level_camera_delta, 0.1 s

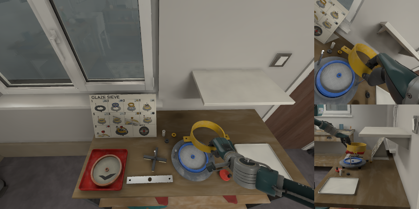R 266 618 305, 0 96 28, -2 -28 96, 0, tips 16 39 123, 24 54 125, 6 55 125, -10 42 56, -22 42 51. Base. Camera 821, 0 71 71, 100 0 0

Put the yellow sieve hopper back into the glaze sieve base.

R459496467500501500501t508548465i492471483m498473481r500499501l500500500 B500500500
